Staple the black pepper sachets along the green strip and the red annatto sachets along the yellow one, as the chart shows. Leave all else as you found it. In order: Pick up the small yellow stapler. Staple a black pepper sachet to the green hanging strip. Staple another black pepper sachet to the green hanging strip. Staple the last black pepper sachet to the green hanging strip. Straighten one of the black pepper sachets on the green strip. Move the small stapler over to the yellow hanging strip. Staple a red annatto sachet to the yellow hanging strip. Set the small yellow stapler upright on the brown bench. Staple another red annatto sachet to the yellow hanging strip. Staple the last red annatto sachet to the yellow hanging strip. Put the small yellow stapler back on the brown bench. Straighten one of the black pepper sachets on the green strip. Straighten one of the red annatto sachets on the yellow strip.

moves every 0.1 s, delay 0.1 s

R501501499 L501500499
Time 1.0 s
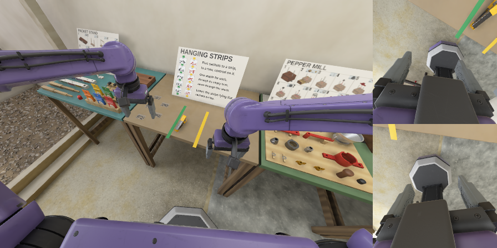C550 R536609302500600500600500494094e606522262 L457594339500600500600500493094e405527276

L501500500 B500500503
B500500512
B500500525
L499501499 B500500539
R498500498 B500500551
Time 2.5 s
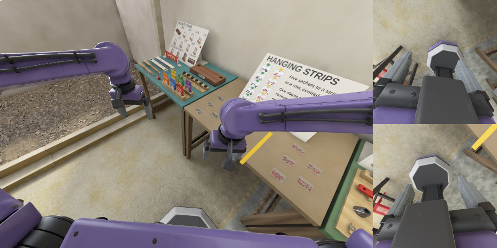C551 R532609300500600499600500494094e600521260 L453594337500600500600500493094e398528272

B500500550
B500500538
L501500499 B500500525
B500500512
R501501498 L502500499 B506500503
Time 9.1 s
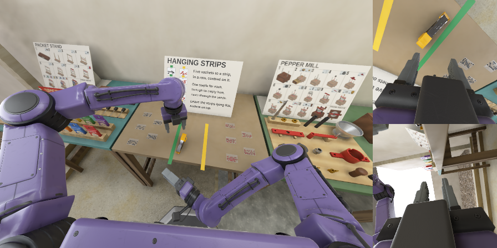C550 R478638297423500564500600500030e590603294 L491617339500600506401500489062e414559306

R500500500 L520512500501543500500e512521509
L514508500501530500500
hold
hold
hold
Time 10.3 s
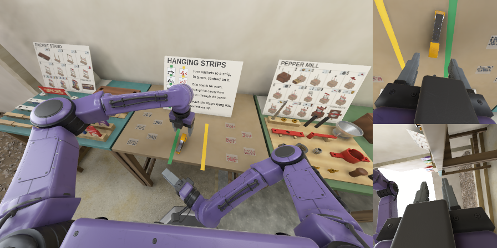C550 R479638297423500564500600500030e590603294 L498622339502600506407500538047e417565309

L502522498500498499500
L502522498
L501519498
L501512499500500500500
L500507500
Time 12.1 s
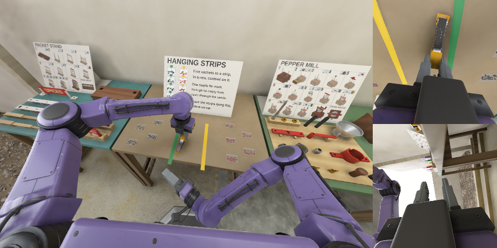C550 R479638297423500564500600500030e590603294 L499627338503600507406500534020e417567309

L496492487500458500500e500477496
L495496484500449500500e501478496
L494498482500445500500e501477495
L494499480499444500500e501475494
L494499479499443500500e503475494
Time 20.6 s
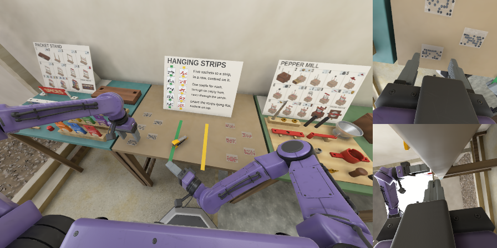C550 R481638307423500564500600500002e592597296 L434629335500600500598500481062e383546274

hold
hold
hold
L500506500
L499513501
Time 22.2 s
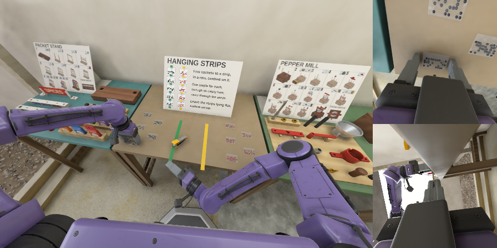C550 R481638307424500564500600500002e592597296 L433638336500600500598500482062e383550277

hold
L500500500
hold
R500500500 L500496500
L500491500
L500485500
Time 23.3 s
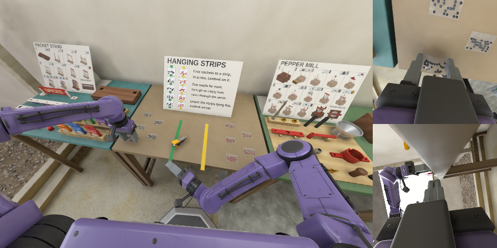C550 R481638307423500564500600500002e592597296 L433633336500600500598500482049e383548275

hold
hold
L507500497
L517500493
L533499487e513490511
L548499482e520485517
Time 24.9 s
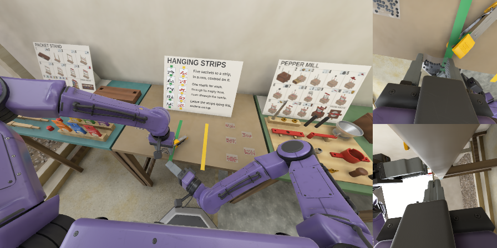C550 R481637307424500564500600500002e592597296 L481633319499600500599501483049e414534294

L516512497
L508512499
L503509500
L501506500500500500513
hold
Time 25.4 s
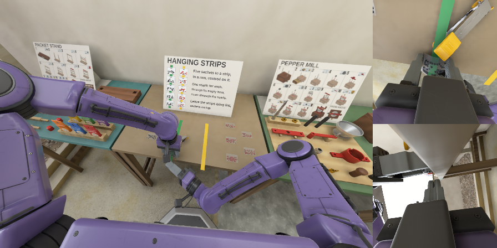C550 R481637307424500564500600499002e592596296 L485638318500600500599500483051e419535297

hold
hold
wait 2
L500491501
L501483502500502500500
L503479508498513500500
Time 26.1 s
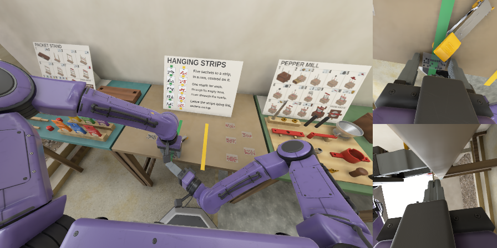C550 R481637307423500564500600499002e592596296 L485636318499600500598501483062e419534296

L505482515497526501500e495510506
L507487522496539502500e499519513
L508491526495544502500e503523517
L507494524496540502500e506520515
L506496518496532502500e506515512
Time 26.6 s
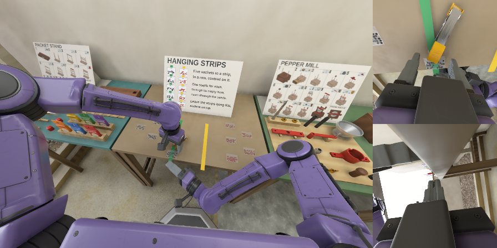C550 R481638307424500564500600499002e592597296 L487631326497600496582500443062e418540300

L504498511498520501500
hold
hold
hold
hold
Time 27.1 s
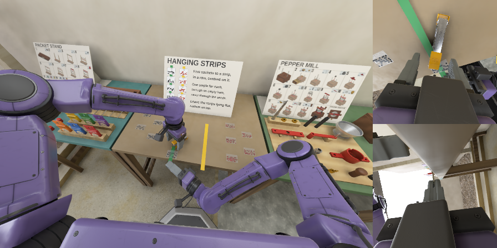C550 R481638307424500564500600500002e592597296 L488631329495600495571500430062e420542302

hold
L500500500500500500460
L500500500500500500460
L500499500500500500460
L500499500500500500477
hold
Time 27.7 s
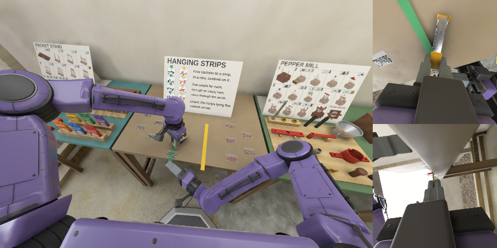C550 R481638307423500564500600500002e592597296 L488630329495600495571500430020e420542302

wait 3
L499499497
L499499495
L498499492
L498499491
L498499491
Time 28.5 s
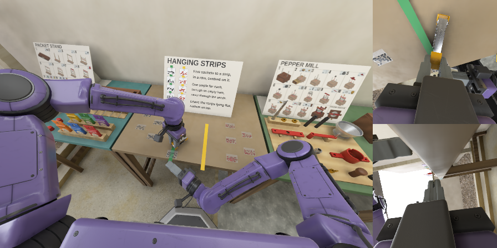C550 R481638307423500564500600500002e592597296 L487630327495600495571500430020e419541301

L498500490500501500500
L498500491
L498500491
L498500494
L499500496
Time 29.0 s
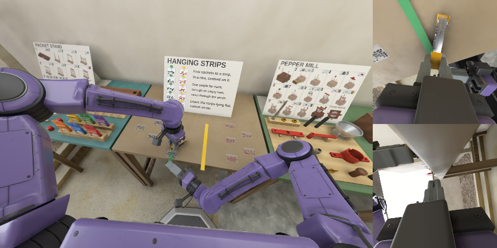C550 R481638307423500564500600500002e592597296 L487630324495600495570500429020e418540300

hold
hold
hold
L500500500500500500512
hold
hold
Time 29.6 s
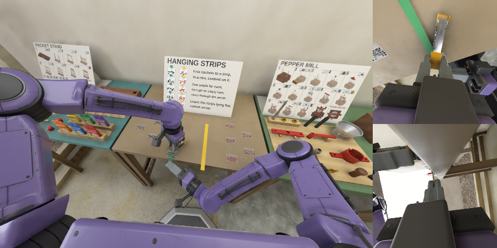C550 R481638307423500564500600500002e592597296 L487630323495600495570500429032e418540300

hold
L500499500
L500492500
L501482501e498495496
L504467505e500490493
L507457509e503487492
L509457511e506486492
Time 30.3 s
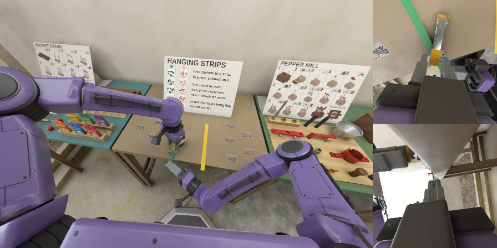C550 R481638307423500564500600500002e592597296 L487625324495600495570500429032e417538298

L509463511e507488494
L506476507
L503487504
hold
L500499501500500500468
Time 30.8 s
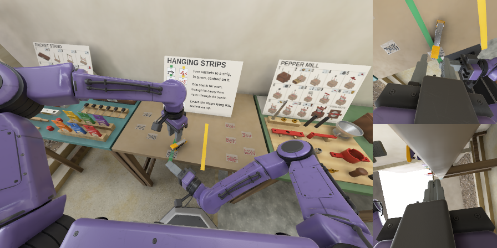C550 R481637307423500564500600500002e592597296 L489613327495600495570500429032e419535296

hold
L500500500
hold
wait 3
L498509498
L484556484e489519509
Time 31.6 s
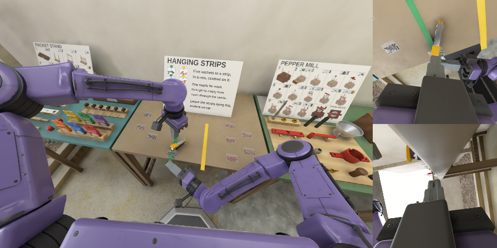C550 R481637307424500564500600500002e592597296 L489613327495600495570500429000e419535296

L475592472e485533515
L490546485500500500500e494516508
L514468506e510488496
L516430509e506474485
L503442498
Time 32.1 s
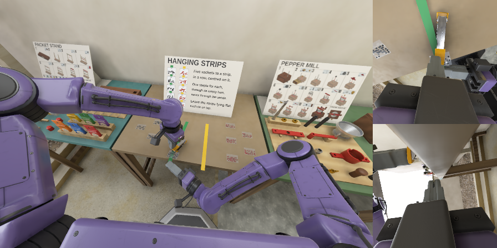C550 R481638307424500564500600500002e592597296 L488621325495600496571500429000e418537298

L491471490
L489489491
hold
hold
hold
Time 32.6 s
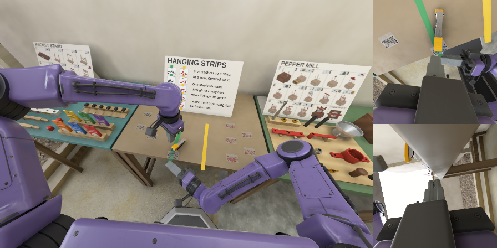C550 R481638307424500564500600500002e592597296 L486613322495600495571500429000e414534294

hold
hold
hold
L501505500500498500540
L502510500500496500540
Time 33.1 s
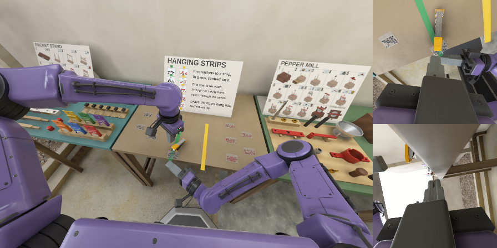C550 R481638307424500564500600500002e592597296 L486613322495600495571500429000e414534294

L502516500500494500540
L503519500500493500515
L503521500500492500500
L504522500500492500500e506508508
L503524500500494500500
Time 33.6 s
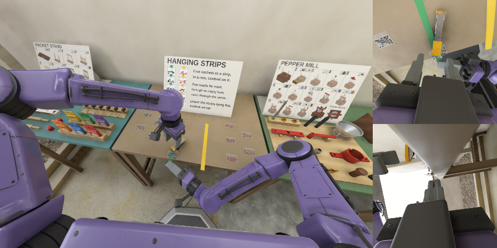C550 R481638307424500564500600500002e592597296 L487620322495600495577500436046e417535296

L502526500
R500500500 L501526500
L500523500
L500516500
hold
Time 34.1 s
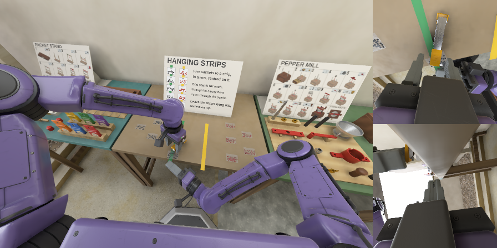C550 R481637307424500564500600500002e592597296 L487629322495600495579500438046e419538299

hold
hold
hold
L500500500500500500460
L500500500500500500460
L500500500500500500460
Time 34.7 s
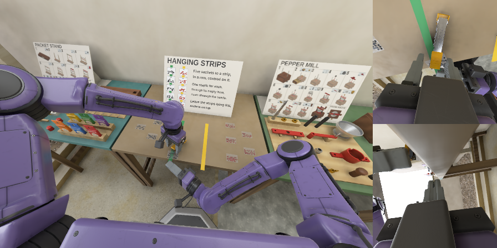C550 R481637307423500564500600500002e592597296 L487630322496600495579500438025e419539299

hold
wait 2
L500500503500502500500
L500499507500504500500
L501499512500507500500
L501500515500508500500
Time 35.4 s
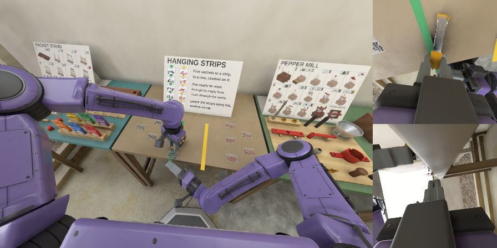C550 R481637307424500564500600500002e592597296 L487630324495600495577500436020e419539300

L501500515500508500500e501509506
L501500513500507500500
L501500509
hold
hold
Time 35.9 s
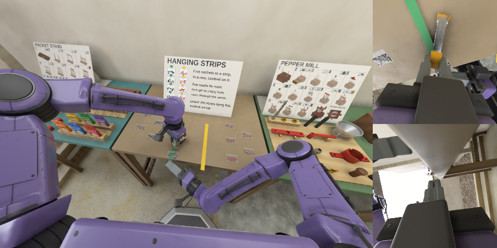C550 R481638307424500564500600500002e592597296 L488630328495600495571500430020e419542301

hold
hold
L500500500500500500540
L500500500500500500540
L500500500500500500540
L500500500500500500512
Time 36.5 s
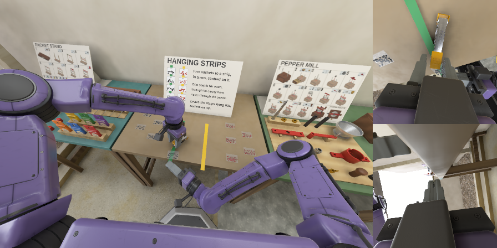C550 R481638307423500564500600500002e592597296 L488630329495600495571500430060e420542302

hold
hold
L500500498500498500500
L499501495501493499500
L498502490502483499500
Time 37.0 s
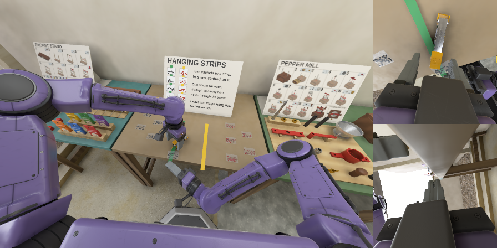C550 R481638307423500564500600500002e592597296 L488630328495600495572500431062e419542301

L497503484503472499500
L497503479504462498500e497482487
L497504475504457498500e497479485
L496504476504459498500e498481486
L497504480503467498500
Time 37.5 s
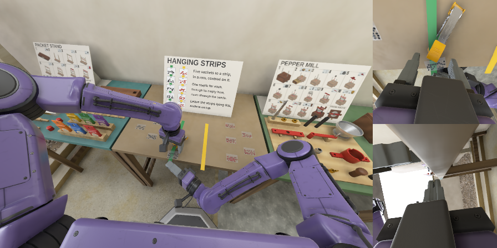C550 R481637307423500564500600500002e592597296 L487631321499600499595501469062e419535297

L498503486502477499500
L499502492501487499500
L499500497
hold
hold
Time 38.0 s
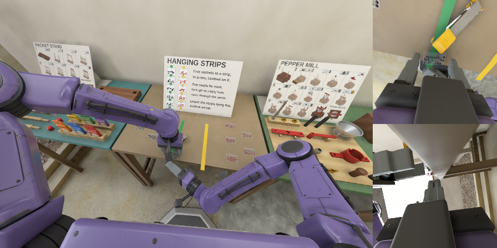C550 R481638307423500564500600500002e592597296 L486632318500600500599500489062e419532295

hold
hold
L500503499500499500500
L500507499
L500511499500498500500
L500514499500497501500
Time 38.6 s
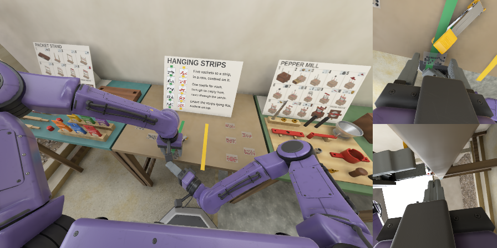C550 R481638307424500564500600500002e592597296 L486634317500600500599500490062e419532295

L500514499
L500512499499497500500
L500508499
hold
hold
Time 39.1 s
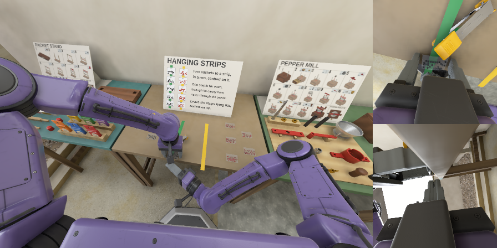C550 R481638307423500564500600500002e592597296 L486638317500600499600500493062e421534297

hold
L500500500500500500488
hold
L500500500
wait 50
L500498500500502501500
L499497501500504501500
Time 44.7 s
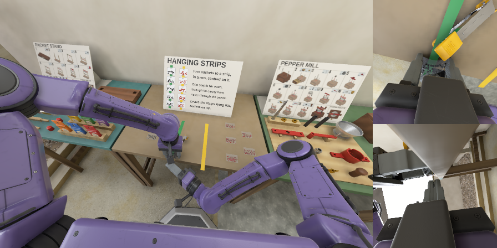C550 R481638307423500564500600500002e592597296 L486638317500600499600500493050e421534297

L498497502501508500500
L497498503500511500500
L497500502500512500500e491507502
L497502502500511500500
L498503501
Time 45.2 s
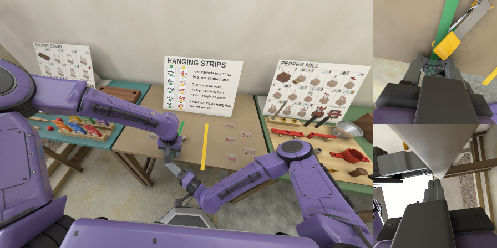C550 R481638307423500564500600500002e592597296 L485637318500600500598500482050e419535297

L499502501500504500512
hold
hold
hold
hold
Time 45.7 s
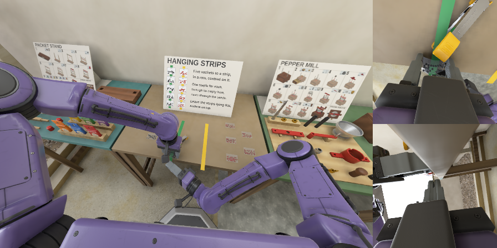C550 R481638307423500564500600500002e592597296 L485638318500600500597500477050e419536297

hold
hold
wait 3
L501492500
L501485502500502500500
L503480508499511500500
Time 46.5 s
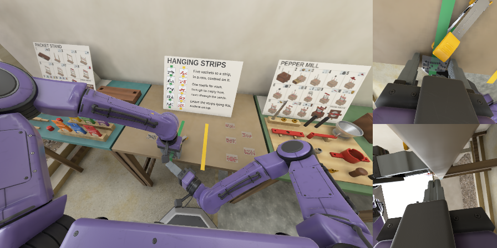C550 R481638307423500564500600500002e592597296 L485637318500600500597500477062e418535297

L504481515498523501500
L507485522496534502500e500516511
L508490526495540503500e504521515
L507493524495537503500
L505496519496529502500
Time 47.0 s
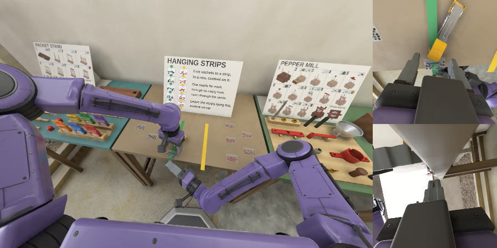C550 R481638307424500564500600499002e592597296 L487631325497600496584501446062e419540300

L503497512498518501500
hold
hold
hold
L501500500
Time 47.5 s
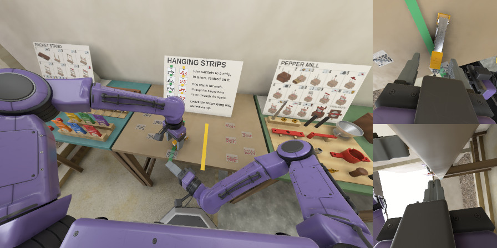C550 R481637307423500564500600500002e592597296 L488630329495600495571500430062e420542301

hold
L501500500500500500472
hold
L501500499500499500500
hold
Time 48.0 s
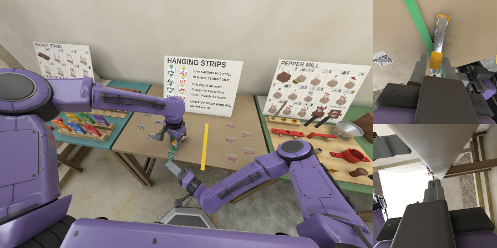C550 R481637307424500564500600500002e592597296 L488630329495600495571500430034e420542301

L501500499501499499466
hold
hold
L500499500500500500500
hold
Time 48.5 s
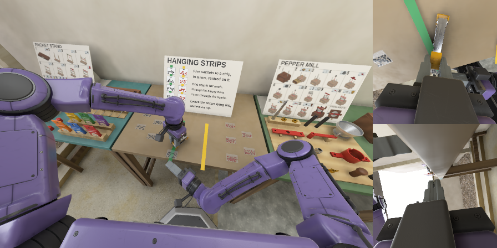C550 R481637307423500564500600500002e592597296 L488630328496600495572500430020e420541301

hold
hold
L499500497
L499499495500501500500
L498499492500503500500
L498499491500504500500
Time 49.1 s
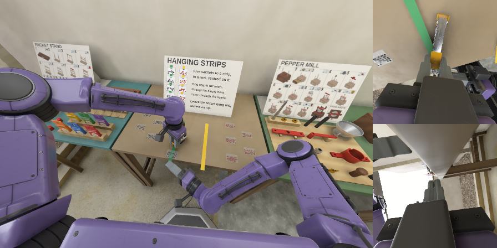C550 R481637307423500564500600500002e592597296 L488630327495600495571500430020e419541301

L498500490500504500500
L498500489500504500500
L499500490500503500500
L499501491500503500500
L499501494
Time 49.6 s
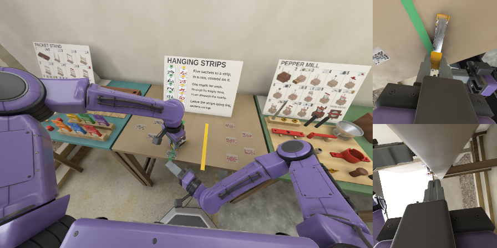C550 R481637307423500564500600500002e592597296 L487630324495600496568500427020e418540300

hold
hold
L500500499
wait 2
L500499499
L500499498
hold
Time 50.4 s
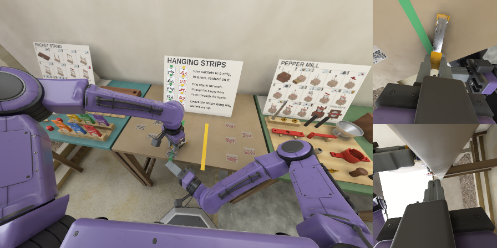C550 R481637307423500564500600500002e592597296 L487630323495600496567500426020e418540300

L500500499500500500512
hold
hold
hold
L500498500
L500491500e497499499
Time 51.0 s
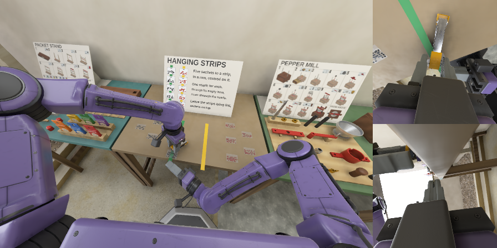C550 R481637307423500564500600500002e592597296 L487630322495600496567500426032e418540300

L501482501e498496497
L504468505e499490494
L507457509e503486492
L509456511
L509463510
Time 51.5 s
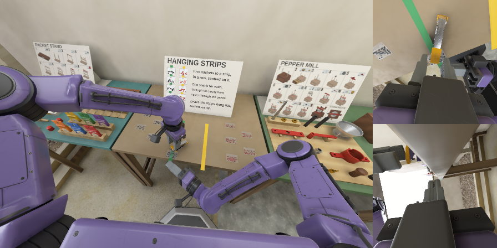C550 R481638307424500564500600500002e592597296 L488621324495600496567500426032e418537297

L506477507
hold
L501495502
L500498500500500500468
hold
